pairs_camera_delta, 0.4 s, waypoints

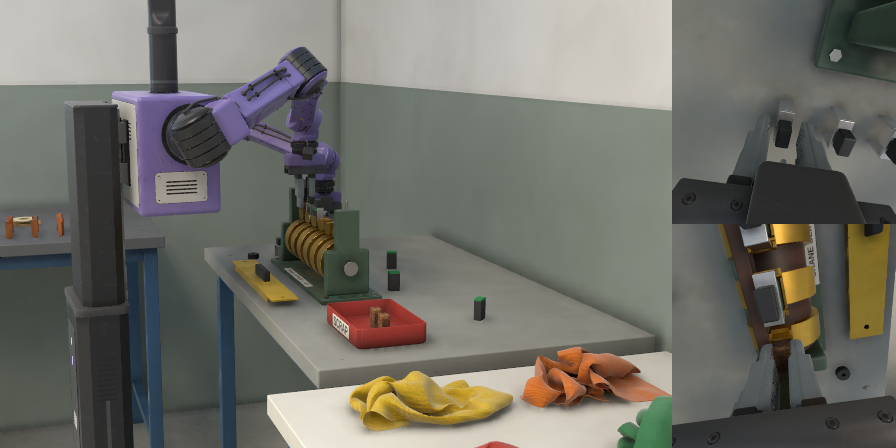R -77 -55 2421, 1 99 17, -95 6 -30, 15. L -37 33 2610, 0 98 17, -95 5 -30, 30. Base. Camera 1356, 0 -98 -17

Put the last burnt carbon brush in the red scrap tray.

R: position x=+2 y=-84 z=-25 rotation rx=+0.0 ry=+0.0 rz=+0.1 grip=-3 | L: position x=-37 y=-100 z=-21 rotation rx=-0.1 ry=-0.1 rz=-0.1 | base forward=+0 left=+0 turn_left=+0.0
